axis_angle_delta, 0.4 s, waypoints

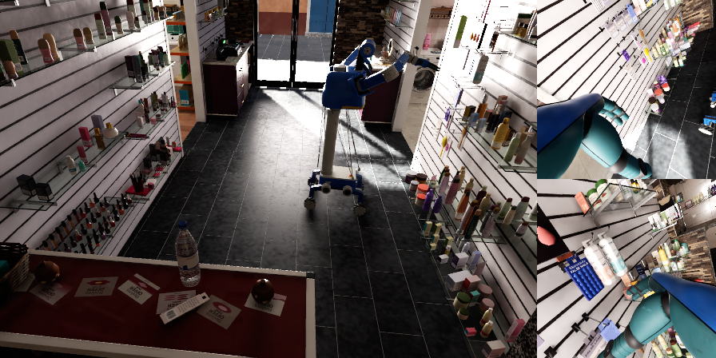R 587 -196 1453, 87 32 -37, 34 -94 0, 96, tips 15 -12 123, 21 105 124, 4 106 125. L 163 676 1172, -4 -8 -100, -90 43 0, 78, tips 15 0 125, 21 -93 125, 4 -93 125. Base. Camera -160 -3039 2113, -15 83 -53, 98 18 1

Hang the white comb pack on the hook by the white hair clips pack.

right position: 0.0 0.0 -0.1; thumb: 0.0 0.0 0.0; index: 0.0 0.0 0.0
left position: 0.0 0.0 0.0; rotation: 0.78 -0.51 0.36 0.1; gripper: 7.8; thumb: 0.0 0.1 0.0; index: 0.0 0.0 0.0; middle: 0.0 0.0 0.1
base: 2.0 -7.4 -6.6
